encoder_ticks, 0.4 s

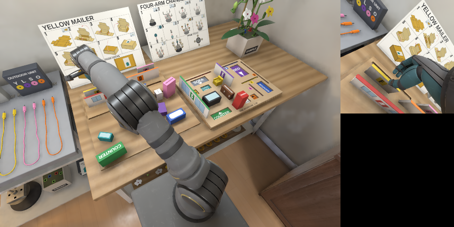R joints -28 43 -20 63 4 40 16, 651 161 107, 0 0 -100, 100 0 0, 17, tips 13 25 105, 18 54 105, 4 55 105. Torso joints 449. Base. Camera 5 124 612, 53 -29 -80, -48 -88 0
1725,2536,1822,2769,2094,2503,2226,17,13,25,105,18,54,105,4,55,105,449,0,0,2048

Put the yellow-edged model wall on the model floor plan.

1722,2546,1823,2774,2094,2486,2233,17,13,25,105,18,55,105,4,55,105,449,0,0,2048
